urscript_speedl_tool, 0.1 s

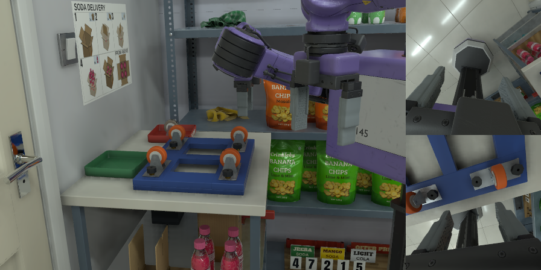R 120 275 1199, 0 100 0, 29 0 96, 71. L 186 182 634, 0 100 0, -48 0 88, 94. Base. Camera 447, -1 28 96, 100 3 0

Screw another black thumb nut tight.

speedl(in_tool([-0.033, -0.016, -0.049, 0.00, 0.00, -0.32]), a=5) # right
rq_move(17) # right
speedl(in_tool([0.000, 0.000, 0.000, 0.00, 0.00, 0.00]), a=5) # left
rq_move(0) # left
set_base([0.000, 0.000, 0.00])
